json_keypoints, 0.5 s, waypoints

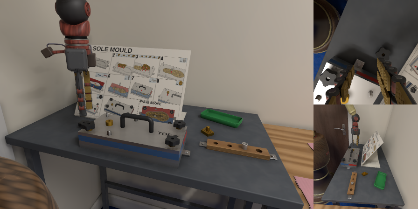R 520 85 96, 1 0 -100, 91 42 1, 44. Camera 17 -252 320, 92 19 -35, 21 -98 3
{"arm": {"points": [519.2, 85.0, 215.6, 490.9, 71.8, 95.3, 549.0, 99.0, 95.8]}}

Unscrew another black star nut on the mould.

{"arm": {"points": [476.6, 50.5, 229.0, 450.2, 67.6, 108.8, 504.6, 33.7, 109.1]}}
